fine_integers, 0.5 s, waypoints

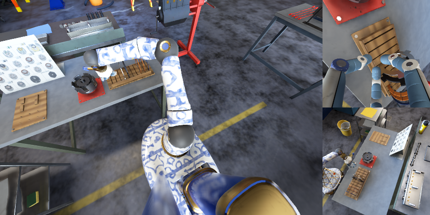R 633 194 152, 52 -3 -85, 52 -78 35, 19, tips 0 -18 146, 15 9 146, -15 9 146. Base. Camera -3 122 688, 42 -21 -88, -45 -89 0
63297,19443,15211,26845,9247,7393,1938,0,-1788,14640,1495,930,14647,-1497,921,14641,0,0,0

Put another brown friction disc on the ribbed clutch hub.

68021,1062,17309,30595,1872,4799,2009,0,-1787,14644,1443,983,14603,-1442,919,14613,-1,-4,0
